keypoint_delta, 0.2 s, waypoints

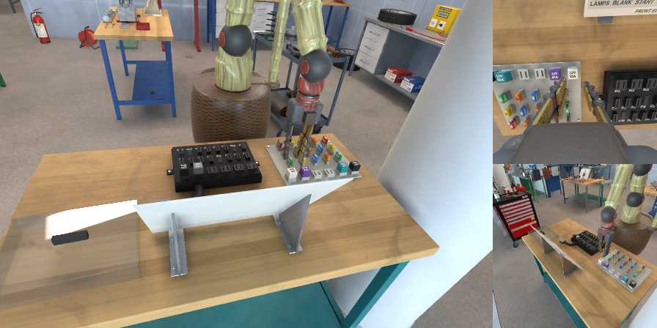R 198 499 722, -2 100 -1, -96 -2 -26, 36. Camera 606, 5 61 79, 100 -9 0

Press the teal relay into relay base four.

R556501510504500501504502501
